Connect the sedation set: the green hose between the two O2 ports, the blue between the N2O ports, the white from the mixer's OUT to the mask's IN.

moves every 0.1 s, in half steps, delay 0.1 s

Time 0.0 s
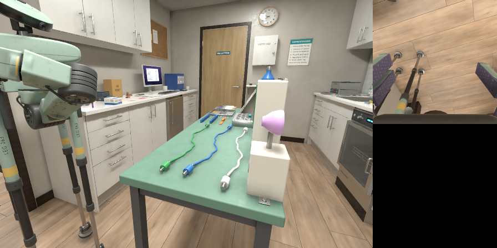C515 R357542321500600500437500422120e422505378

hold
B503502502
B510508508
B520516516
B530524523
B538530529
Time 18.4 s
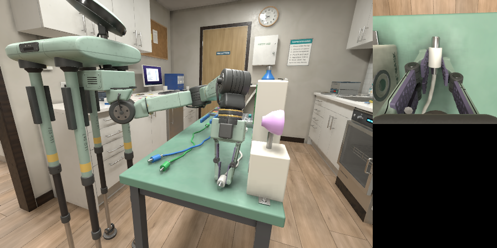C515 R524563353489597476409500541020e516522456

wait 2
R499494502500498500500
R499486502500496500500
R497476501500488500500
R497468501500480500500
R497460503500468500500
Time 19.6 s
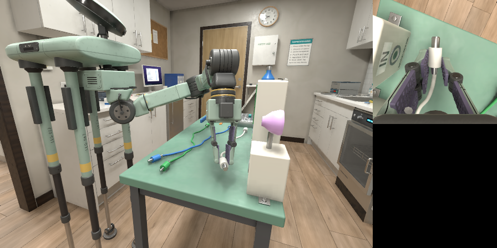C515 R523549354501597474400500497020e513509458

R491466507500442500500e495486496
R490472509502442501500e499496491
R489482511502440501500e497490492
R492498510500442500500e495486496
R496512509500442500500e502504490
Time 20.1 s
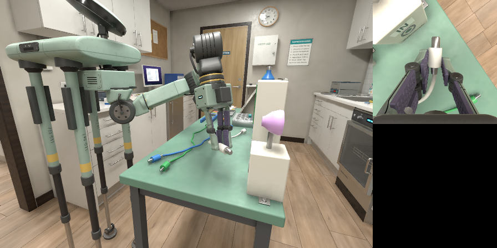C515 R520541357514597479416500445020e511505457

R501524507499442502500e506512485
R508534501499446502500
R512536498500454500500
R512532496500466500500
R512526496500476500500
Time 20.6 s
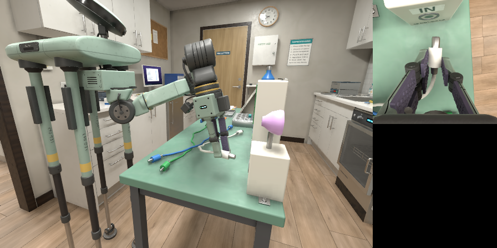C515 R521548358523597488452500412020e512506454

R510518498500488500500
R504510500
R502506501500498500500
R502502501
hold
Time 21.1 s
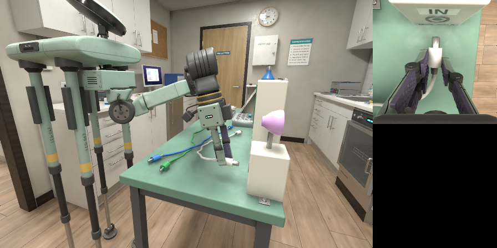C515 R523552357524597490463500407020e512507453

hold
hold
hold
R503500499
R506500496
R509500493
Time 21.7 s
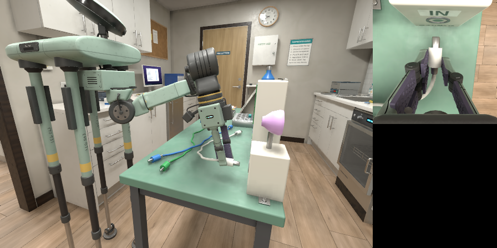C515 R524552357524597490463500407020e512507452

R514500493
R516500494500498500500
R516500492e498494490
R517500490
R519500491
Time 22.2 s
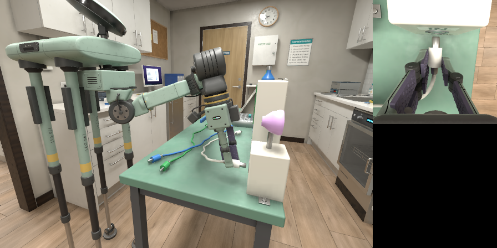C515 R528552355524597491464500407020e512507450

R521500491
R521500491
R524500490
R524502490
R525502491
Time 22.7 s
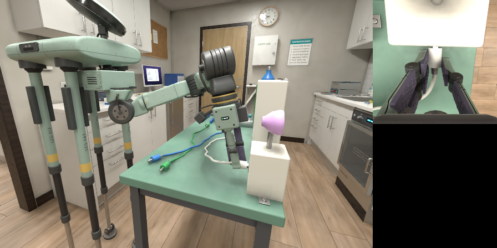C515 R531552353522597491464500407020e513508448

R524502490
hold
hold
R507502499
R497502503
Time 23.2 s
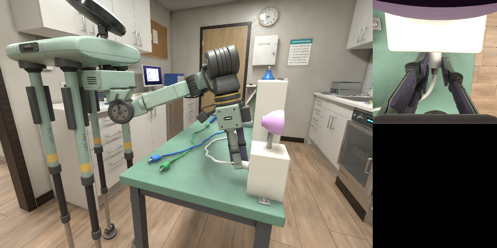C515 R532552353522597492463500407020e513508446

R496502505
R497500503
hold
hold
R499500502502498501514
hold
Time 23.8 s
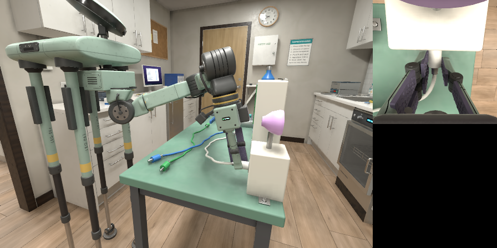C515 R532552353524597490464500407020e513508448

hold
R500500500
hold
hold
hold
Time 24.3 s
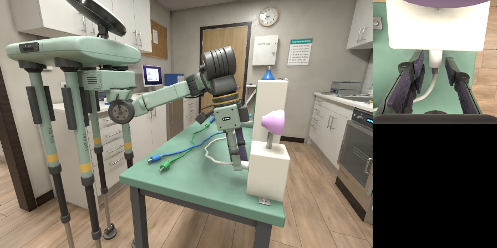C515 R532552353524597491464500407034e513508447

hold
R499494502500500500504
R496486505
R496474516500496500500e493480512
R497466529500492500500
R499458549500486500500
R506458568500480500500
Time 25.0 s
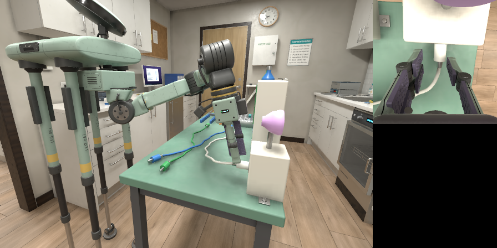C515 R531547356524597492467500406038e512505450

R516462591500474500500e483476571
R523470605500468500500e480480585
R530482615500466500500e479490587
R538492622502464501500e475496589
R541500625502464501500e472500588
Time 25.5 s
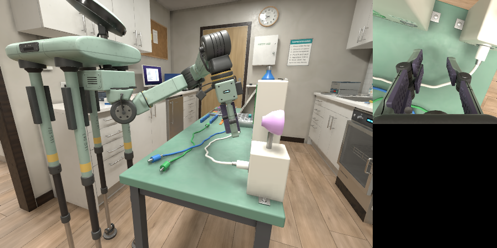C515 R536539380526596497491499400038e507500469

R541502625502464501500e468502582
R541502625502464501500e465506579
R541502624500464500500e465508572
R543506624500464500500e462508569
R540510621502466501500e464508559
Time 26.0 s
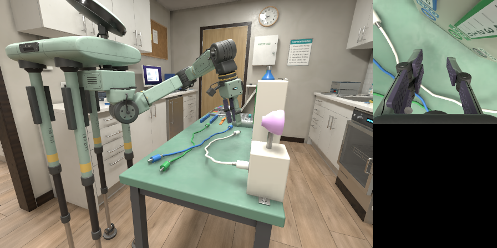C515 R547539414525597506524499403038e498501492

R537520613502466501500e468512551
R533528603502468501500e473516545
R529536586503472499500e478518536
R523540568501476498500e484518528
R515538543500484500500
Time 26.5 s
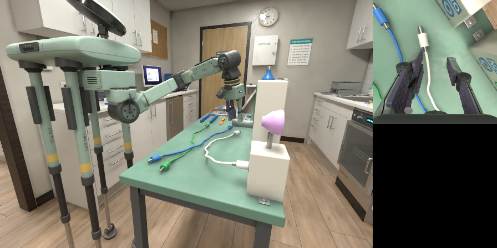C515 R557545443522597513552500415038e490505506

R509532525500490500500
R504524512
R500516504501498498500
hold
hold
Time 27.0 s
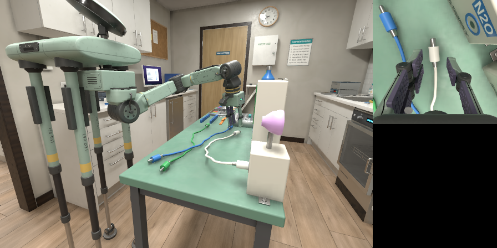C515 R559552450521597515559500420038e489509509

hold
hold
R500506500500496500500
R500514500500494500500
R500526500501494503500
R500532500502492501500
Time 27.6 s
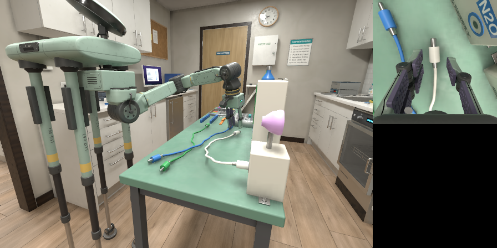C515 R559555450521597516562500421038e489510509

R500536500500494500500
R500534500498496499500e500510504
R500524500
R500514500
hold
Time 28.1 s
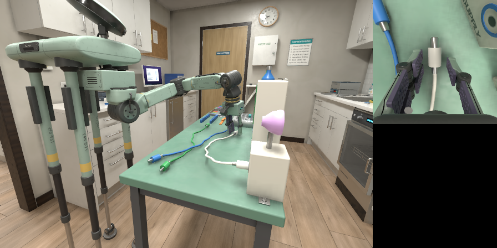C515 R559562450520597517565500424038e490513510

hold
R500500500500500500462
hold
hold
hold
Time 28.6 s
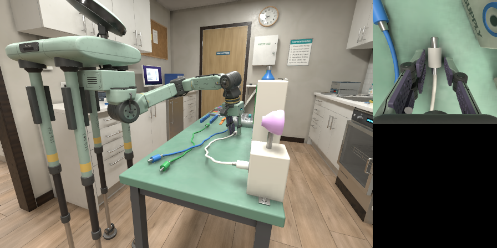C515 R559563450520597517565500424026e490513510

hold
hold
hold
hold
hold
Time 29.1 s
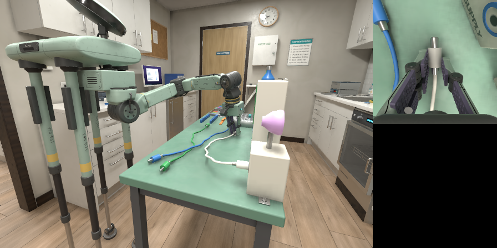C515 R559563450520597517565500424020e490513510

hold
R499494497
R499484493500504500500
R494470482500512500500
R488458471500520500500
R481452453502530501500
R473450435502540501500e509476480
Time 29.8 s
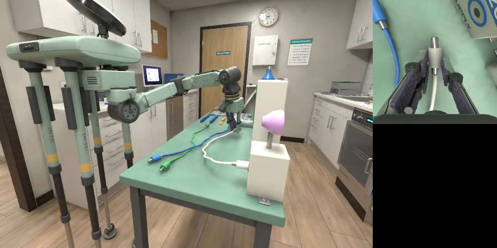C515 R557557446521597515558500419020e490511508

R467458419500550500500e512482477
R462470410500556500500e518490473
R459482401499558502500e526500470
R459492396499560502500e531504463
R461502397499558502500e534512460
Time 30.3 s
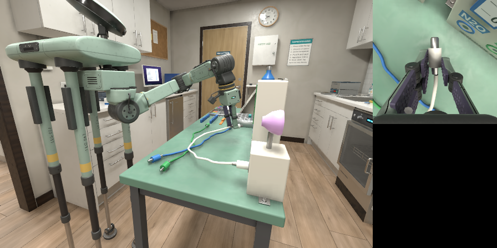C515 R548547425526596505516501401020e495507501

R466506399498556499500e534512456
R477510410498548499500
R486514425499540502500
R494516441499528502500
R500514459498518499500
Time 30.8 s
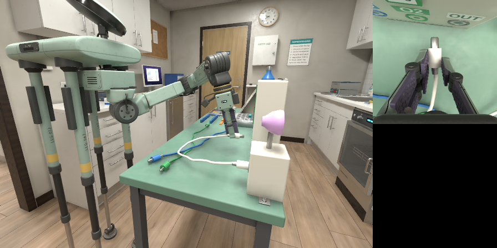C515 R541549400524597493469501405020e504510489

R504510476498510499500
R505508489
R503504497
hold
hold
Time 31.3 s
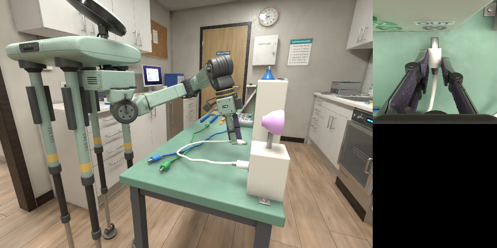C515 R541552393524597490461500408020e506513485

R500500500
hold
R505500498
R510500498
R513500495
R518500493
R521500491e503494488
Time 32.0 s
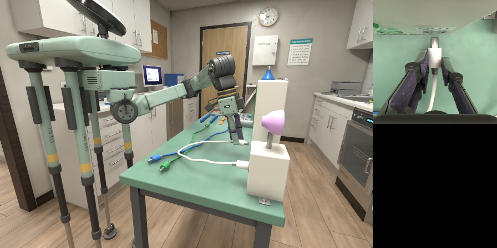C515 R543552393524597490461500408020e507513484

R521500491
R521500491
R526500489
R524500490
R524502490
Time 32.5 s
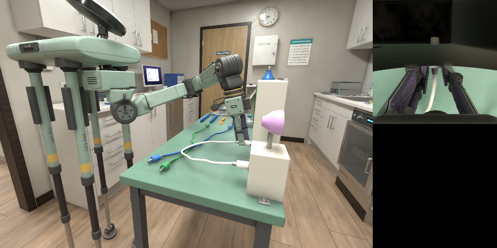C515 R547552391522597491461500408020e508512481

R518502493
hold
hold
R505502498
R497502501
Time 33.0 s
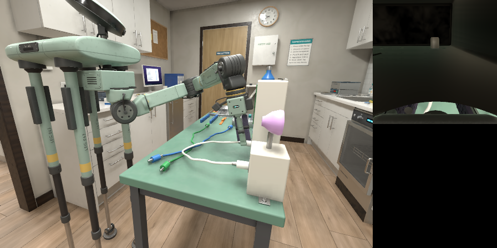C515 R548552391522597491461500408020e508513480

R495500502
hold
hold
R497500501500502500514
hold
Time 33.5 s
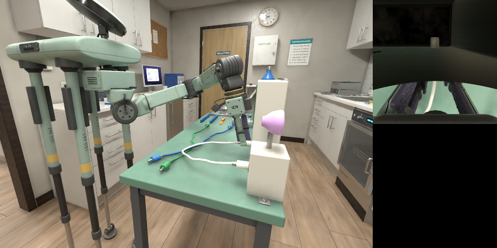C515 R548552391524597490461500408020e508513481

R500498500500500500500
R503500499
hold
hold
hold
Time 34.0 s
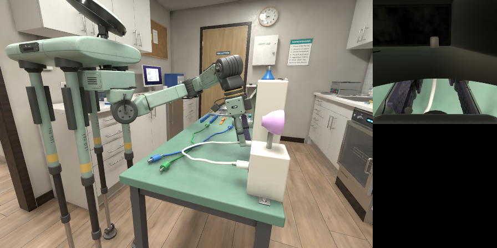C515 R548552391524597490460500408034e508513481

R499492502500500500504
R495484507500498500500
R492472518500492500500
R491462531500484500500e483472519
R494454552500472500500e474464530
R497456575500462500500e468468541
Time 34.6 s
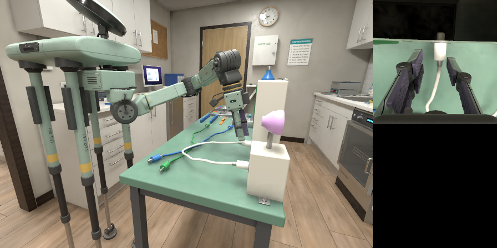C515 R546545395525597492468500405038e505508485

R504464595500452500500e461474551
R513476608502446501500e460480555
R517488614502444501500e460486555
R521498620500440500500e457492556
R522502618500440500500e458494548
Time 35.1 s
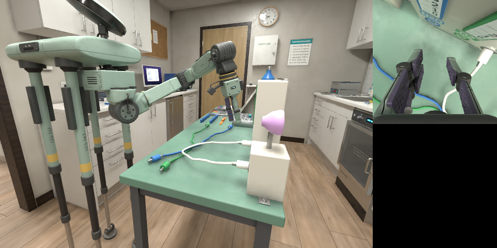C515 R549538420526597503510500401038e496503497

R523502616502442501500e461494542
R522504618502442501500e462494538
R523508620500440500500e464494535
R522514613500442500500
R520522608502444501500
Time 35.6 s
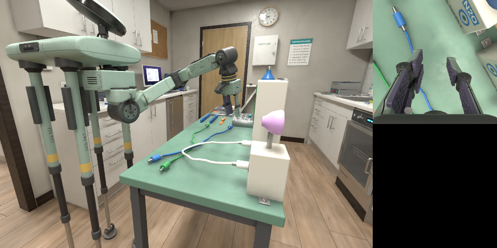C515 R555539451521597515561499420038e485502509

R517534589502450501500
R516542572502456501500e489512515
R510542550501468498500e493510512
R505538528501480498500e496512509
R501528513500490500500
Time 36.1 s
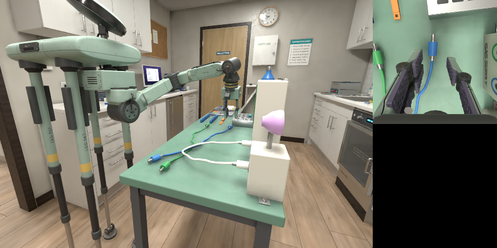C515 R559548474512597523589500454038e481506514

R502518505
hold
hold
hold
hold
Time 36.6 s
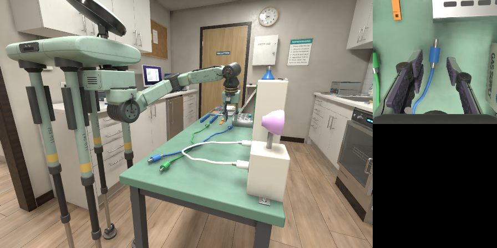C515 R559553475511597523591500458038e481507515

R498506499500504500500
R498514499500510500500
R497524501500514500500
R497532501500514500500
R497536501500512500500
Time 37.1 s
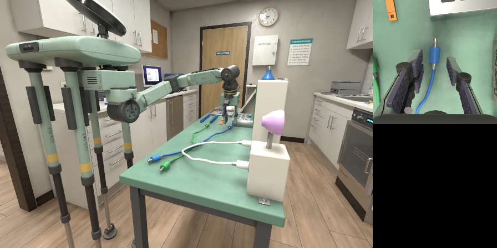C515 R559556475513597522587500451038e481509517

R500534500500508500500
R500526500
R500516500
hold
hold
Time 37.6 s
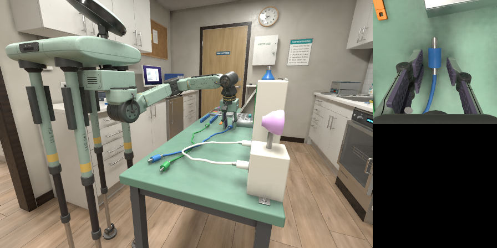C515 R559563476514597522585500447038e480514519

R500500500500500500462
hold
hold
hold
hold
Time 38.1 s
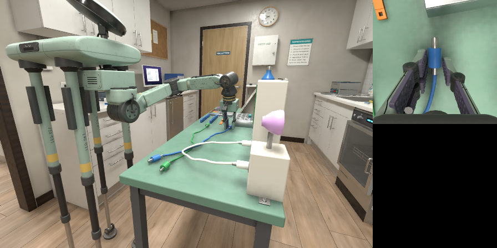C515 R559563476514597522585500447021e480514519

hold
hold
hold
hold
hold
R501494498500502500500e496488498
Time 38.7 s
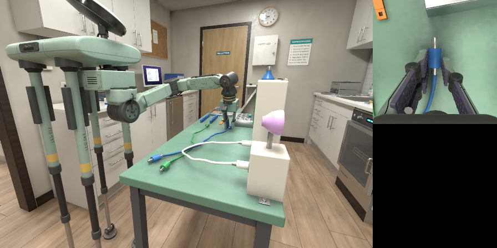C515 R559563476514597522585500447020e480514519

R501484498500504500500e497484497
R500466496500512500500
R500450494500522500500
R504436491500534500500
R505426489500544500500
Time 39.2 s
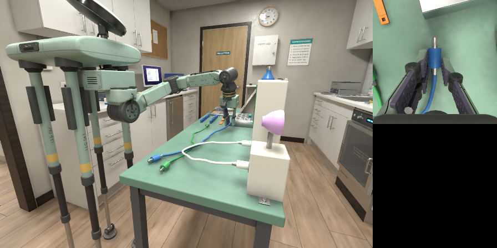C515 R559557475516597521579500439020e479510518

R502422486500552500500e491476496
R501422483500558500500e491476496
R499434476500558500500e498484495
R497448466500558500500e502494496
R498476458500558500500e508506497
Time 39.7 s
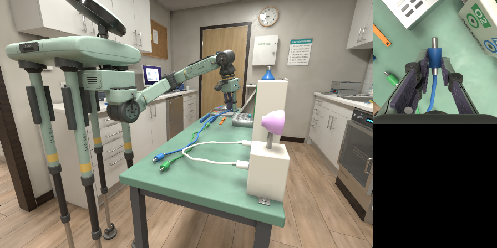C515 R559537470523597511542500409020e478505517

R501502455500560500500
R510530456500560500500
R515550459500558500500
R519560465500552500500e522548500
R521560472500544500500e518540499
